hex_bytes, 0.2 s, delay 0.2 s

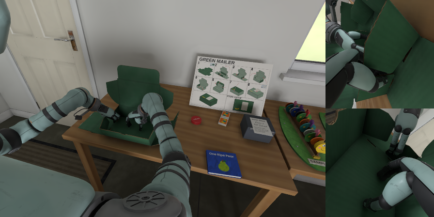R -123 548 598, 0 100 0, -90 0 44, 52, tips 13 7 104, 18 73 105, 4 72 105. L -236 528 633, 10 87 48, -98 0 22, 0, tips 13 -36 102, 17 -47 104, 3 -47 103. Base. Camera 1323, 2 58 81, 100 -3 0

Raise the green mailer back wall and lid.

80281862A8008008004628017EF7FD80080F7FF80081F8007FE7FE804800800800FFF800800800800800800800800800800800800
